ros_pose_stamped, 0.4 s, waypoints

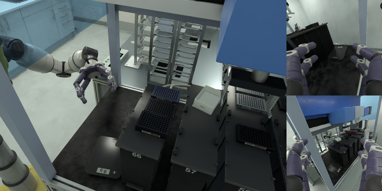R 567 -274 650, 68 73 -7, 71 -68 -18, 202, tips 29 -117 235, 29 116 235, -29 116 235, -29 -116 235. L 584 311 210, 56 -82 -13, -81 -50 -31, 143, tips 30 84 235, 29 -85 235, -29 -85 235, -29 85 235. Camera 1040 -391 902, -20 73 -66, 95 30 5
right_pose: {position: {x: 0.5672, y: -0.2743, z: 0.6497}, orientation: {x: -0.695, y: -0.230, z: -0.597, w: 0.327}}
right_gripper: {position: 0.2017}
right_thumb: {thumb_x: 0.0295, thumb_y: -0.1166, thumb_z: 0.2347}
right_index: {index_x: 0.0295, index_y: 0.1164, index_z: 0.2347}
right_middle: {middle_x: -0.0295, middle_y: 0.1164, middle_z: 0.2347}
right_ring: {ring_x: -0.0295, ring_y: -0.1164, ring_z: 0.2347}
left_pose: {position: {x: 0.5841, y: 0.3108, z: 0.2105}, orientation: {x: 0.602, y: -0.452, z: 0.624, w: 0.211}}
left_gripper: {position: 0.1432}
left_thumb: {thumb_x: 0.0295, thumb_y: 0.0842, thumb_z: 0.2345}
left_index: {index_x: 0.0295, index_y: -0.0846, index_z: 0.2345}
left_middle: {middle_x: -0.0295, middle_y: -0.0846, middle_z: 0.2345}
left_ring: {ring_x: -0.0295, ring_y: 0.0847, ring_z: 0.2345}

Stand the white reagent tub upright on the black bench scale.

right_pose: {position: {x: 0.5669, y: -0.2744, z: 0.6499}, orientation: {x: -0.694, y: -0.230, z: -0.598, w: 0.328}}
left_pose: {position: {x: 0.6422, y: 0.2465, z: 0.1794}, orientation: {x: 0.584, y: -0.321, z: 0.717, w: 0.206}}
left_thumb: {thumb_x: 0.0295, thumb_y: 0.0843, thumb_z: 0.2345}
left_index: {index_x: 0.0295, index_y: -0.0846, index_z: 0.2350}
left_middle: {middle_x: -0.0295, middle_y: -0.0847, middle_z: 0.2350}
left_ring: {ring_x: -0.0295, ring_y: 0.0847, ring_z: 0.2350}
